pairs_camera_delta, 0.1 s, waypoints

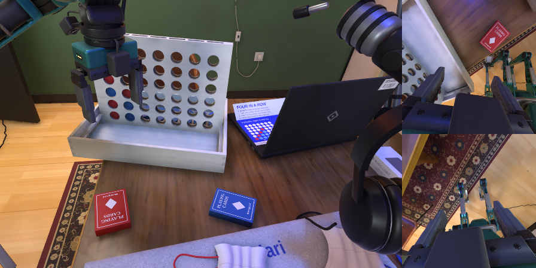R -431 117 220, -6 81 58, -58 44 -68, 94. L -170 -57 493, -9 80 60, -67 40 -63, 94. Camera 454, 6 -81 -58

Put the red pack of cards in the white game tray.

R: position x=+0 y=-1 z=+0 | L: position x=-5 y=+70 z=-16 rotation rx=+2.0 ry=+9.2 rz=+9.2
